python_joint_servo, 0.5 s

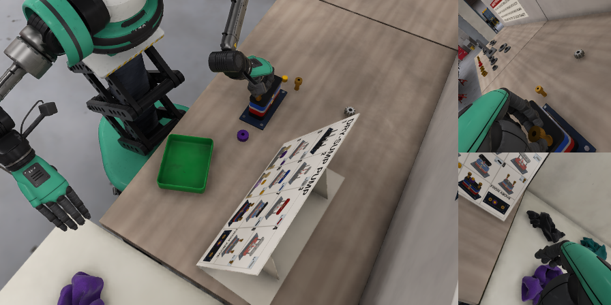R joints 17 72 32 107 75 -93 7, 463 -480 207, 0 0 -100, 100 0 0, 96, tips 15 -12 123, 21 106 124, 4 106 125, -13 107 122, -28 104 102. L joints 130 10 -118 83 98 -109 144, 538 95 134, 0 9 -100, -11 -99 -8, 17, tips 16 -31 124, 22 -61 125, 3 -64 126, -13 -57 122, -28 -58 110. Torso joints 178. Base. Camera 953 -508 997, -34 39 -86, 74 67 1
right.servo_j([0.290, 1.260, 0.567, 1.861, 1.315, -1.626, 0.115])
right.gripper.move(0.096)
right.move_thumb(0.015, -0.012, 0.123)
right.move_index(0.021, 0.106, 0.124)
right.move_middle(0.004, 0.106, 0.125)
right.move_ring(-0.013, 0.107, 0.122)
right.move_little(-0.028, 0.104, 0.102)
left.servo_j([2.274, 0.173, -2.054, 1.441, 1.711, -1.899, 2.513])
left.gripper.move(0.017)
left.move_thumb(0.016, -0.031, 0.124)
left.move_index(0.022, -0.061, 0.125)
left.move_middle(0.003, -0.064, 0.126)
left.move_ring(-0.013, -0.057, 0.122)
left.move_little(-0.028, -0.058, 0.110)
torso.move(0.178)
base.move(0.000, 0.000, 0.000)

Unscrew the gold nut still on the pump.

left.servo_j([2.407, 0.534, -2.073, 1.980, 1.298, -1.396, 1.857])
left.gripper.move(0.025)
left.move_thumb(0.016, -0.026, 0.124)
left.move_index(0.021, -0.065, 0.126)
left.move_middle(0.003, -0.067, 0.126)
left.move_ring(-0.013, -0.062, 0.122)
left.move_little(-0.028, -0.063, 0.110)
